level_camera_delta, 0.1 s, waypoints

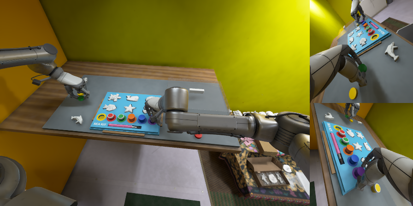R -7 525 415, -1 100 2, -57 -2 82, 19, tips 16 26 122, 17 74 123, 7 48 68, -11 47 60. L -387 524 550, 2 100 1, -100 2 -1, 15, tips 16 -28 122, 18 -72 124, 7 -47 72, -11 -44 64. Base. Head 15 46. Camera 574, 0 71 70, 100 0 0

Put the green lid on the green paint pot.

R501487500500499500508t499495500i499506500m500499511r500497509 L592487453499537500486t500494499i500506498m500499497r500499499 B500500500 E499500
